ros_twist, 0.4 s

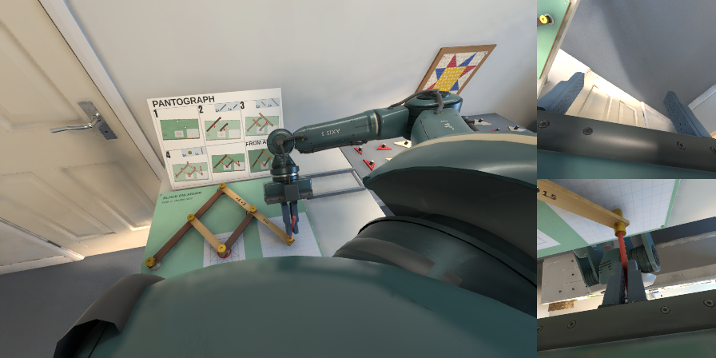R 233 -210 107, -64 28 -71, -40 -92 0, 6. L 415 379 329, 0 0 -100, 0 100 0, 110. Base. Head -35 49. Camera 94 -44 530, 54 -37 -75, -57 -82 0

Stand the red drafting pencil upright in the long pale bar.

right_twist: {linear: {x: 0.000, y: 0.000, z: -0.003}, angular: {x: 0.00, y: 0.00, z: 0.00}}
right_gripper: {position: 0.000}
left_twist: {linear: {x: 0.000, y: 0.000, z: 0.000}, angular: {x: 0.00, y: 0.00, z: 0.00}}
left_gripper: {position: 0.110}
cmd_vel: {linear: {x: 0.000, y: 0.000}, angular: {z: 0.000}}
head: {pan: 0.00, tilt: 0.00}
